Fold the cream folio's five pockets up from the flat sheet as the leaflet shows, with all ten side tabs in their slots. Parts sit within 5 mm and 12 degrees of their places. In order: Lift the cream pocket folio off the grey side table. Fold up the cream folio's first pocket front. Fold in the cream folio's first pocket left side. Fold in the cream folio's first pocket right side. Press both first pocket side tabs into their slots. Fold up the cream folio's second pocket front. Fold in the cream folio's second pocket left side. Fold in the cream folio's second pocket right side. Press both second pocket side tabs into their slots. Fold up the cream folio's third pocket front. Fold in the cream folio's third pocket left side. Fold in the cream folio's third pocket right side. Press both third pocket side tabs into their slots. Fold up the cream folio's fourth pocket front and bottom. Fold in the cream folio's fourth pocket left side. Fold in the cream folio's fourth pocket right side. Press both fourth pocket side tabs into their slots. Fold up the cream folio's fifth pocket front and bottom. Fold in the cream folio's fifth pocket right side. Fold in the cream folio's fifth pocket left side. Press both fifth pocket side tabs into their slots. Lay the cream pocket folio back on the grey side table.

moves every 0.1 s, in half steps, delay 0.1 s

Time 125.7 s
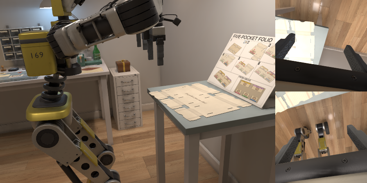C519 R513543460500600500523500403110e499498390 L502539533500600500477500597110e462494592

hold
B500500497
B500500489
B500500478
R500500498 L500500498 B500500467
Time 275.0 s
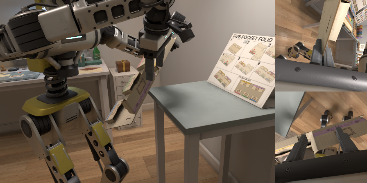C519 R508540408495593537455531416064e442505375 L516536462455553428431428491002e515550553

R490520513499502496493 L500498500511486520500
R496526512499502496500 L500500500515484524500
R498526514499502496493 L500500500515482522500
R500524516499504496500 L500500500513484520500
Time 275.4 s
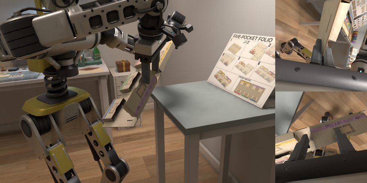C519 R506544411498593536455531416055e439507372 L515536462454553429443421478002e515549554

R497524518499504496500 L502498500511484520500
R499524518e496504497 L502498500509484520500
R499524518498502498500 L500500500510486518500
R499522518499502496500 L500500498510486518500
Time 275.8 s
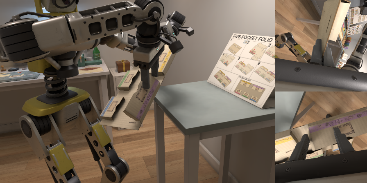C519 R506549414501594535454532417055e438509371 L515536462454553429457417465002e515547556

R500524516499502496500 L500498498510486518500
R500524516 L502498500508486515500
R501524518498502498500 L502498500508488515500
R499526518499504496500 L500500498508488515500
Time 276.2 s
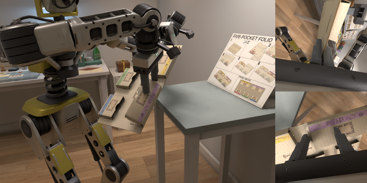C519 R506554418504594534454532417055e438511371 L516536462455554429471416455002e515546557

R500524516 L500498498508488515500
R501514510
L502498500499496504500
hold
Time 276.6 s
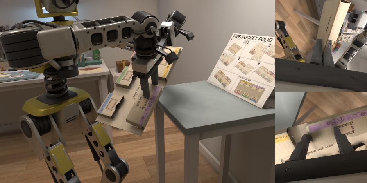C519 R506557421506594533453532418055e438513371 L515536462454554429481416448002e516544557

hold
R498504500
R496506499500500500495 L500498498498496502500
R498508502
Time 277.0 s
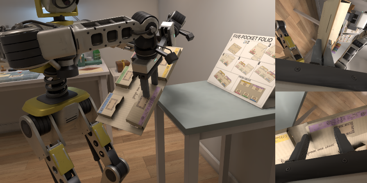C519 R506558421506594534453532418055e438513371 L515536462454554429482416448002e516544557

R499508504
R501510504500500498500
R501510504
R499510504
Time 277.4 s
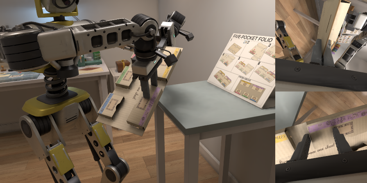C519 R506559421507594534453533418050e438513371 L515536462455554429483417448002e516544558

R501510506502500500500
R501508504
R501506504
R500504502
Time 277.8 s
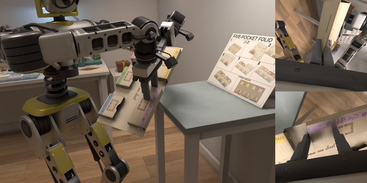C519 R506561422507594534453533418050e438515371 L516537462455555429482417447002e516544558

hold
hold
R500496500498500500506
R500488498496500501500
R498470488
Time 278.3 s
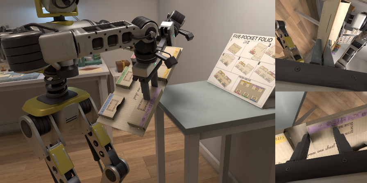C519 R506560422507594533453532418056e438514371 L515536462455554429482417447002e516544558

R494456473500496498500 L500500500494502499500
R490456446512468484500 L500502500486514484500
R486464427523438469500e451516465 L500500500477526466500
R477468422526424461500 L500502498472532456500
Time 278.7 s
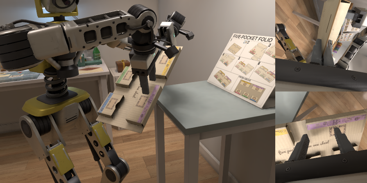C519 R504552414508592539469539413056e435513369 L516536462454552428473415455002e515545557

R469464433520422457503 L500500500471534451500
R468468459515418456500 L500500500469538449500
R468474483508416457495 L500500500467540447500e500524476
R470480498504416458500 L500500500466542444500
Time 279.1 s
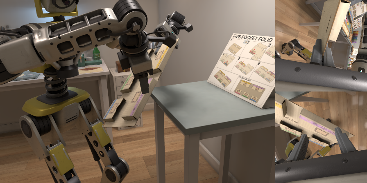C519 R498545402507583556534551421056e425518363 L516536462454553428435425486002e515549555

R469482504502418458495 L500500500466540444500
R470492514504424460500 L500500500465540446500
R470508528505436466496e498518500 L500500500469536451500
R477544547505462480500e496526499 L500500500480524469500
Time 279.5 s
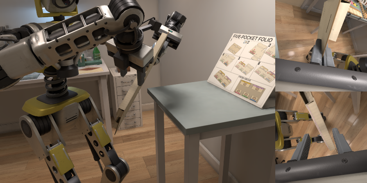C519 R492543404498580560583534456045e425520363 L516536462454553428413458524002e515553550

R487572559503486494500 L500500500492510485500
R494570552 L500500500497504495500
R497546536500500500500
R497522518
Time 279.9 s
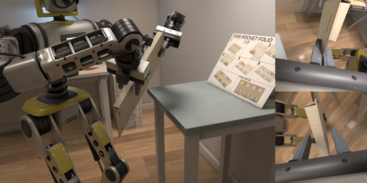C519 R489555415495580560589530467045e424527363 L516536462454553429411469534002e514555549

R499508506500500500470
hold
hold
hold
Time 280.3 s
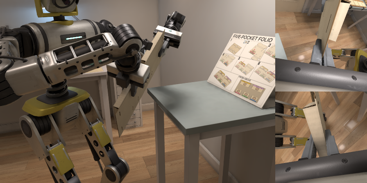C519 R489557416495580560589530467019e424529364 L516536462455553428411469534002e514555549

hold
hold
R500498500500500500526
hold
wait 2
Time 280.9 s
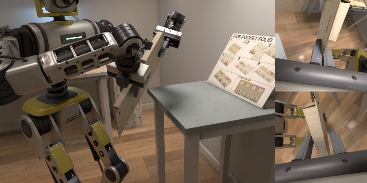C519 R489557416495580560589530467046e424529364 L516536462454553428411469534002e514555549

R503478482
R505436450
R505412426498502498494 L500500500508490513500
R502416419495506493500 L500500500525470538500
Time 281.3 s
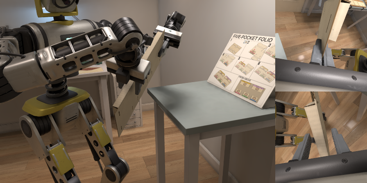C519 R489551412495580560589530467045e424526363 L516536462454553429411469534002e514555549

R489444422495506491503e470462484 L505512523528466546500
R472480429 L511532564513480534500
R459504435500500500503 L515548593499490522500e425524574
R456510439 L515550603493488517500e410536562
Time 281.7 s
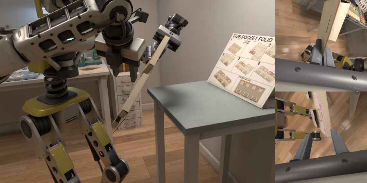C519 R487539395501581558590525463042e419519360 L517539468454551428419443512002e511554557

R461508446 L513550603493484519500e404544547
R472508459 L515552603493476523500e402548534
R483504475 L519552604490470527500
R491502491 L523552604489464531500
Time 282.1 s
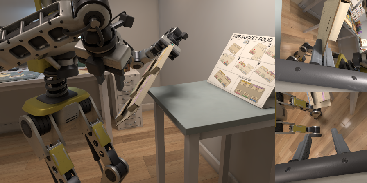C519 R479540384501581559590526464045e411519358 L520550490457541420427432505002e491562568

L525550603489460535500e406518521
L527550603487456536500e412504524
L529552603484454538500e423504515
L529552605482452538500e435510503
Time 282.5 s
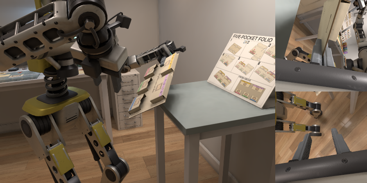C519 R478540383500581559590526464045e410519357 L526560511474525407447416492002e471567572

L529552605483452536500e448510496
L529552605483452536500
L529554607481454534500
L529556609481454532500
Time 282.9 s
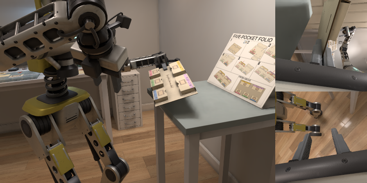C519 R478541383500581559590526464045e410519357 L532571534504509401475404490002e460568573

L522552598482458528500
L515546575487468520500
L509544550492480511500
L504552527497490506500
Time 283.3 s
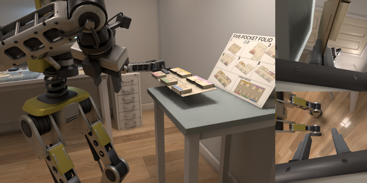C519 R478541383500581559590526464045e410519357 L537582554532501405497400498002e457569573

L500552512497496504500
L499540504
L500528500
L500524500
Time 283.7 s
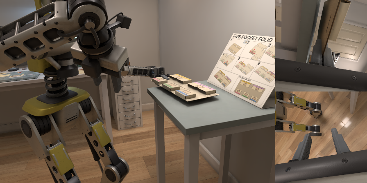C519 R478541383500581559590526464045e410519357 L537591558536500407500400500002e460570571

L500522500
L500516500
hold
L500502500
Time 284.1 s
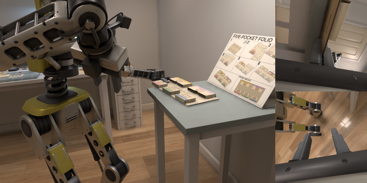C519 R478541383500581559590526464045e410519357 L537596558536500407500400500002e462570571

L500500500500500500525
hold
hold
hold
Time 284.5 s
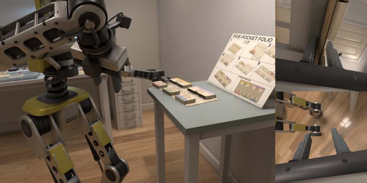C519 R478541383500581559590526464045e410519357 L537596558536500407500400500027e462570571

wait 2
L485500534500488500500
L470500570500478500500
L463500588500472500500
L468496580502476498500
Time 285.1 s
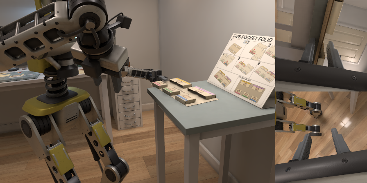C519 R478541383500581559590526464045e410519357 L534596565543500410500400500027e459569572

L479492547506490503500
L494484513509504505500e492488511
L505474495519512511500e486484514
L506466489526512514500e476472523
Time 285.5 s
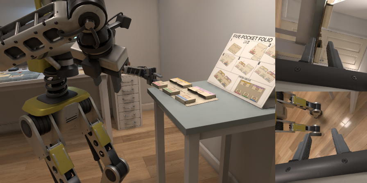C519 R478541383500581559590526464045e410519357 L530594576551504414502400496027e455566575

L509466479530512516500e474466525
L513474469528510516500
L517488456528508514500
L520498444530508515500
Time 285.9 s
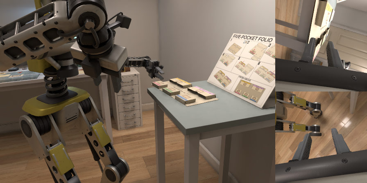C519 R478541383500581559590526464045e410519357 L532588572542527413512404475027e450560579

L523502439531508513500
L526502435532508513500
L532504420542506518500e522484513
L535508412549506521500e541490510
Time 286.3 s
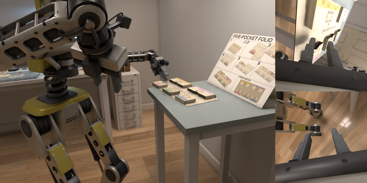C519 R478541383500581559590526464045e410519357 L537588559533550420519414453027e449555583

L525514439534504513500e536506499
L509522479514500504500e515514492
R500500500 L500524500
L500518500
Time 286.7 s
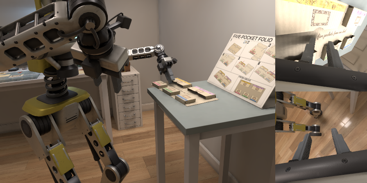C519 R478541383500581559590526464045e410519357 L541591547525571435525430433027e456556583

L506510487
L512506471
L522506447
L529506427
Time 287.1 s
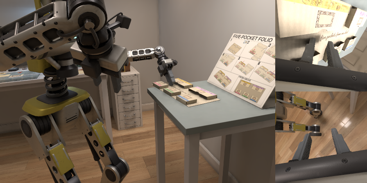C519 R478541383500581559590526464045e410519357 L543593544526571434525430433026e457557582

L532506418
L532506418
L529508423
L526506431
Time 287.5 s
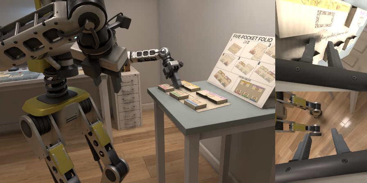C519 R478541383500581558590526464045e410519357 L549593528526571435525430433026e465557581

L520506448
L513506466
hold
L503506494
